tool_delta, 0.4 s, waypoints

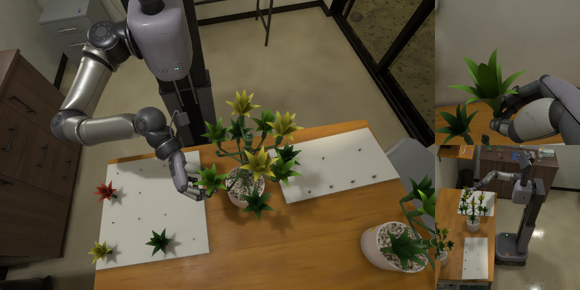R -53 483 151, 83 53 -16, -22 6 -97, 5, tips 13 31 105, 21 48 105, 5 49 105, -9 36 47. Base. Camera 807, -8 88 47, 100 9 0

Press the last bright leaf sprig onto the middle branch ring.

R501499502500500500495t502511496i498493497m499495498r500500500 B500500500
